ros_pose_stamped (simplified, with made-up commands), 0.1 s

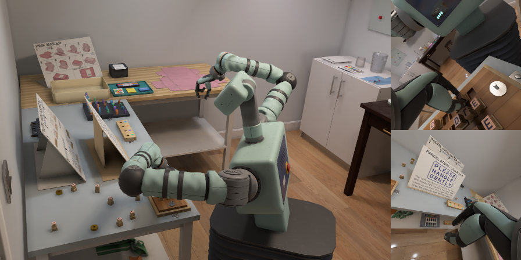R 398 -400 303, 0 0 -100, 100 0 0, 10, tips 13 23 104, 13 55 105, 5 36 62. L 390 -10 44, -1 -1 -100, 76 64 -2, 2, tips 13 -29 105, 13 -51 105, 6 -37 56. Base. Camera -41 1249 970, 24 -86 -44, -95 -29 5
right_pose: {position: {x: 0.3980, y: -0.3998, z: 0.3034}, orientation: {x: 0.708, y: 0.707, z: 0.000, w: 0.002}}
right_gripper: {position: 0.0103}
right_thumb: {thumb_x: 0.0131, thumb_y: 0.0229, thumb_z: 0.1043}
right_index: {index_x: 0.0125, index_y: 0.0554, index_z: 0.1053}
right_middle: {middle_x: 0.0054, middle_y: 0.0363, middle_z: 0.0623}
left_pose: {position: {x: 0.3901, y: -0.0102, z: 0.0445}, orientation: {x: -0.422, y: -0.907, z: 0.008, w: 0.002}}
left_gripper: {position: 0.0024}
left_thumb: {thumb_x: 0.0131, thumb_y: -0.0288, thumb_z: 0.1049}
left_index: {index_x: 0.0132, index_y: -0.0509, index_z: 0.1055}
left_middle: {middle_x: 0.0057, middle_y: -0.0367, middle_z: 0.0561}
base: {forward: 0.0000, left: 0.0000, turn_left: 0.000}

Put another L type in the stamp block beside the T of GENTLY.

right_pose: {position: {x: 0.3980, y: -0.4000, z: 0.3033}, orientation: {x: 0.708, y: 0.706, z: 0.000, w: 0.002}}
right_gripper: {position: 0.0107}
right_thumb: {thumb_x: 0.0131, thumb_y: 0.0227, thumb_z: 0.1043}
right_index: {index_x: 0.0124, index_y: 0.0551, index_z: 0.1053}
right_middle: {middle_x: 0.0053, middle_y: 0.0364, middle_z: 0.0619}
left_pose: {position: {x: 0.3901, y: -0.0092, z: 0.0421}, orientation: {x: -0.422, y: -0.907, z: 0.008, w: 0.003}}
left_gripper: {position: 0.0000}
left_thumb: {thumb_x: 0.0146, thumb_y: -0.0366, thumb_z: 0.1029}
left_index: {index_x: 0.0142, index_y: -0.0441, index_z: 0.1035}
left_middle: {middle_x: 0.0056, middle_y: -0.0366, middle_z: 0.0560}
base: {forward: 0.0000, left: -0.0003, turn_left: 0.000}
